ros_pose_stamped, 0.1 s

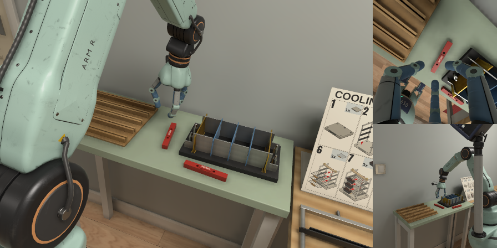R 472 -1 92, 0 14 -99, 9 -99 -14, 48, tips 0 -33 147, 27 16 147, -27 16 147. Base. Camera -199 -252 528, 79 22 -57, 32 -94 8
pose: {position: {x: 0.4719, y: -0.0008, z: 0.0923}, orientation: {x: -0.997, y: -0.044, z: -0.002, w: 0.071}}
gripper: {position: 0.0482}
thumb: {thumb_x: 0.0000, thumb_y: -0.0326, thumb_z: 0.1467}
index: {index_x: 0.0274, index_y: 0.0161, index_z: 0.1465}
middle: {middle_x: -0.0275, middle_y: 0.0162, middle_z: 0.1468}
base: {forward: 0.0000, left: 0.0000, turn_left: 0.000}

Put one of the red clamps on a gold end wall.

pose: {position: {x: 0.4696, y: 0.0242, z: 0.0631}, orientation: {x: -0.993, y: -0.063, z: 0.002, w: 0.103}}
gripper: {position: 0.0589}
thumb: {thumb_x: 0.0000, thumb_y: -0.0372, thumb_z: 0.1467}
index: {index_x: 0.0322, index_y: 0.0190, index_z: 0.1465}
middle: {middle_x: -0.0322, middle_y: 0.0190, middle_z: 0.1468}
